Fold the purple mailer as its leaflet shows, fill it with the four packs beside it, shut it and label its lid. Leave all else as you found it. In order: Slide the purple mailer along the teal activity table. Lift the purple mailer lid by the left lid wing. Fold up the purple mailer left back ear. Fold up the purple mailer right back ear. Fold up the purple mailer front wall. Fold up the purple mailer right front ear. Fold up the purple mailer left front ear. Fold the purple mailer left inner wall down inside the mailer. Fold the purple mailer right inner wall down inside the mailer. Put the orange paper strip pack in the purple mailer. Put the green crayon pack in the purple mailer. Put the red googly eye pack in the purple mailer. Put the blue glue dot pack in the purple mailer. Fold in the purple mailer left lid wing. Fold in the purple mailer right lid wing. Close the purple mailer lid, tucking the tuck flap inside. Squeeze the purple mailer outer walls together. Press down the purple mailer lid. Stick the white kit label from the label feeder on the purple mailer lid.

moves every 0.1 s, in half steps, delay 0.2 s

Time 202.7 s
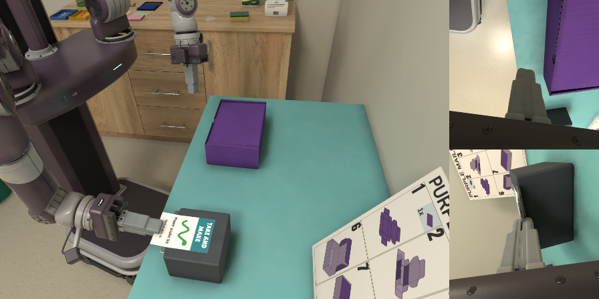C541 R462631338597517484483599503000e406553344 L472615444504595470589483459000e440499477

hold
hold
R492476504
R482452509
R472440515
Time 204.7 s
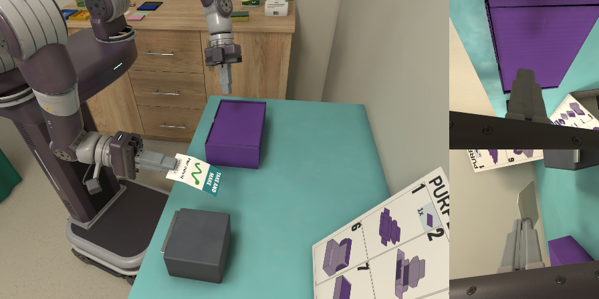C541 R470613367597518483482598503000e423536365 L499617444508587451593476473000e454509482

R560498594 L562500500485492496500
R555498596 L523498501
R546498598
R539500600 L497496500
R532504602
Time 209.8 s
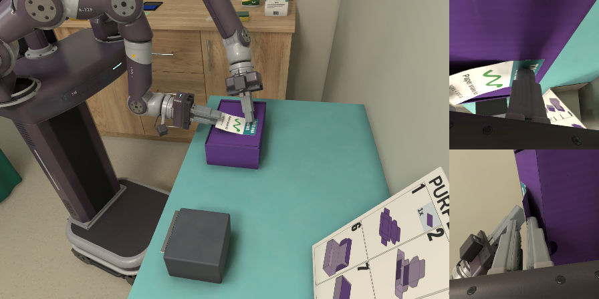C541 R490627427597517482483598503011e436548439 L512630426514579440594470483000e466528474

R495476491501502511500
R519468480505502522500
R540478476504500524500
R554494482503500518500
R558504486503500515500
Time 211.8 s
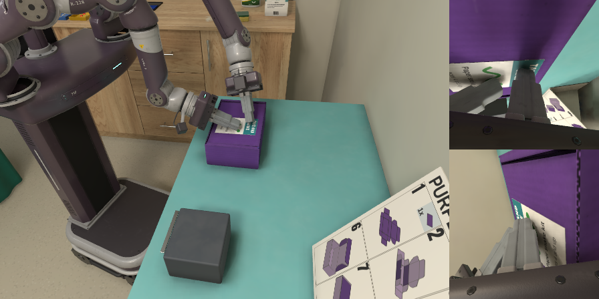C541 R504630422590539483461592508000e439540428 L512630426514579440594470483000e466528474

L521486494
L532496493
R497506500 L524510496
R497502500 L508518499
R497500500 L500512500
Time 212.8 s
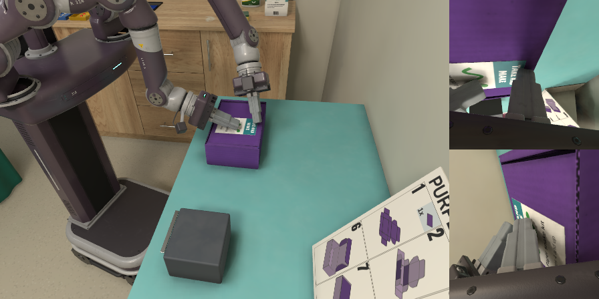C541 R503630422590540483461592508000e438539429 L517630425513579440594471482000e468530474

R455502507
R458498507 L500506500
R472480505 L500492500
R487466503 L500476500
R496470499 L498476499
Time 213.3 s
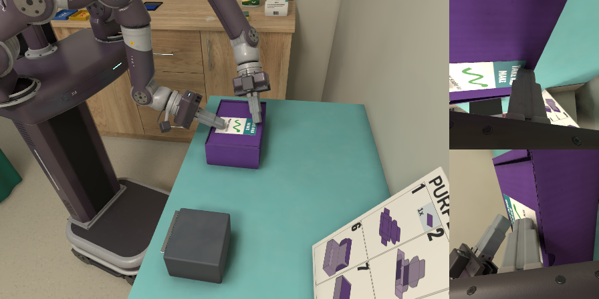C541 R492630424590540483460592508000e436538433 L517630425513579440594471483000e468530474

hold
hold
hold
hold
R497498500
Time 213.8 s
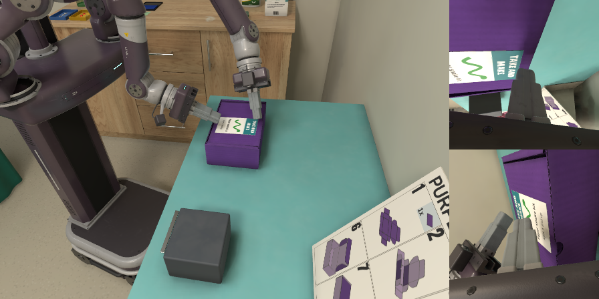C541 R490625425590541483460591508000e434533433 L517627425514579440594471483000e467528474

R487480487498500499540 L496482515503496503540
R471448463500500497540 L495456540509486505540
R463434435499500494540 L493440565513480506540
R466446409499500494521 L487446578515478507523
R473462394499500494500 L485458587514478509500
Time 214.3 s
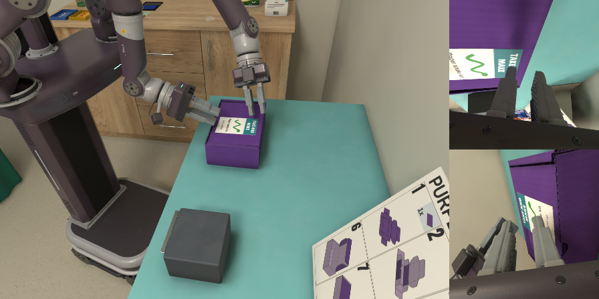C541 R488621421590540483461592507039e433529430 L517623429515581443595473486037e465523475

R479468391499500494500 L488466589515478510500
R479470391499500494500 L487470591516478508500
R477468390499500494500 L483468592516478508500
R481474414 L481468594516480508500
R489486457500502497500 L483468592516480508500e467474533
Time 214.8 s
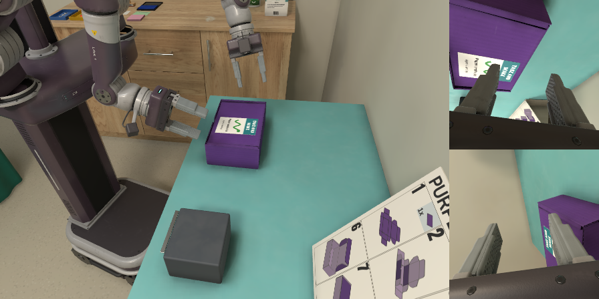C541 R481610395592536483465593506060e430520404 L514612451519588457598480502060e457509485

Re491500495 L488476573512482507500e475482524
L492488540
hold
hold
L498498499503500500500
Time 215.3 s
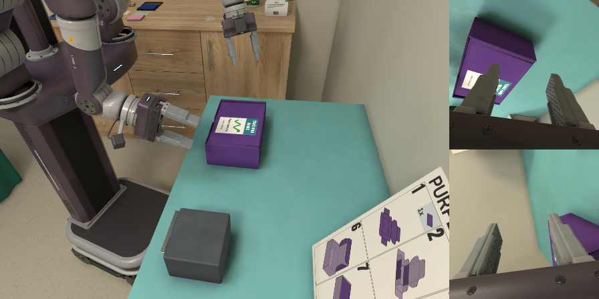C541 R479606384592534483467594506060e425518393 L511605470520593469597484516060e451502491

hold
hold
hold
hold
hold
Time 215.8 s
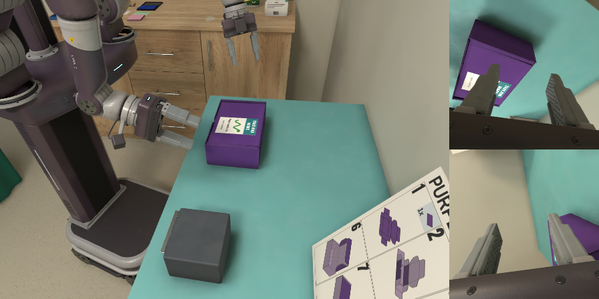C541 R479607384592534483467594506060e426518393 L511605470520593470598484516060e451502491

hold
hold
hold
hold
hold
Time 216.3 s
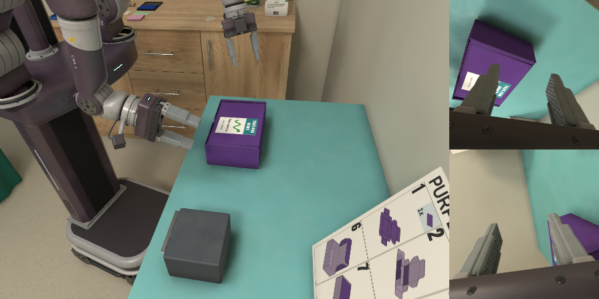C541 R479607384592534483467594506060e426518393 L511605470520593470598484516060e451502491

hold
hold
hold
hold
hold
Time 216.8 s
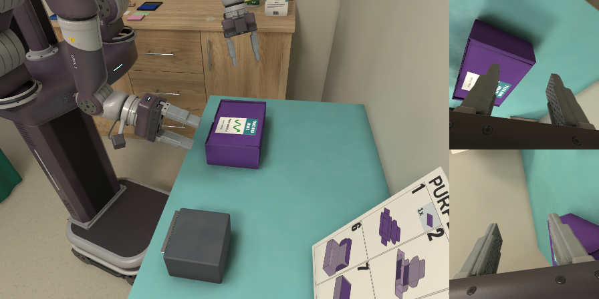C541 R479607384592534483467594506060e426518393 L511605470520593470598484516060e451502491

done
